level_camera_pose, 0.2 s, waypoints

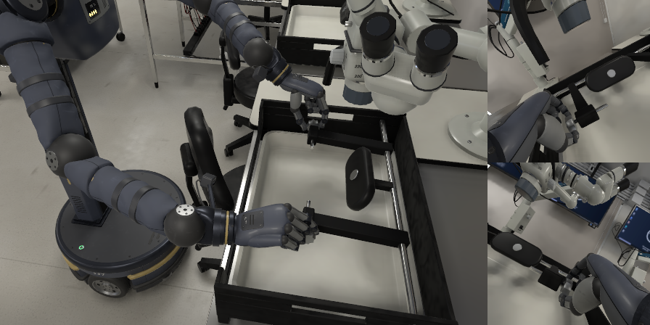R 113 574 431, 75 66 8, 66 -74 -11, 15, tips 14 25 124, 15 67 125, 6 44 66, -10 40 59, -21 39 54. L 175 574 772, 23 93 -28, -95 28 16, 15, tips 15 -26 124, 15 -68 125, 7 -44 66, -10 -40 59, -21 -40 53. Camera 698, 0 67 74, 100 0 0
R528644358575566508566426489015t500500500i500500500m500500500r500500500l500500500 L544643443523593472405528516015t500500500i500500500m500500500r500500500l500500500

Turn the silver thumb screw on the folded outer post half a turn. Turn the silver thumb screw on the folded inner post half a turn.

R528644358586550505550414492000t503520494i504480493m500500498r500501499l500501499 L544644443502595468402508517001t502480494i504521493m500500498r500499498l500499498
